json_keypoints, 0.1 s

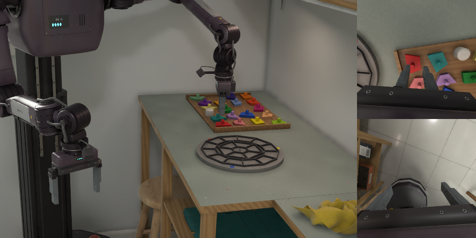R 480 -168 811, 0 0 -100, 0 -100 0, 110. L 256 552 848, 0 0 -100, -78 62 0, 28. Base. Camera 1632 -748 1465, -74 59 -33, 62 79 3
{"right": {"points": [480.5, -167.4, 930.5, 480.4, -102.7, 810.4, 480.4, -232.7, 810.7]}, "left": {"points": [256.4, 551.6, 968.0, 237.3, 566.6, 848.0, 275.1, 536.5, 847.9]}, "base": [0.0, 0.0, 0.000]}

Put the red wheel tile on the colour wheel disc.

{"right": {"points": [480.5, -167.6, 930.4, 480.5, -102.8, 810.3, 480.5, -232.8, 810.5]}, "left": {"points": [266.9, 549.6, 957.8, 247.7, 564.5, 837.9, 285.5, 534.4, 837.8]}}
